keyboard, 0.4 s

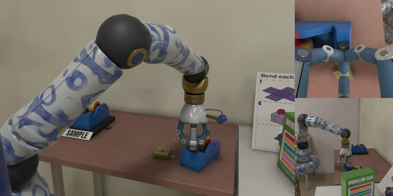R 140 376 714, 1 100 -1, -93 1 -36, 0, tips 0 -6 131, 6 3 132, -5 3 131. Base. Camera 449, 0 29 96, 100 0 0

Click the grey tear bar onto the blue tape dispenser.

> a1 r48 s11 i5 l6 thumb 0 -15 14 index 14 8 15 middle -15 9 16
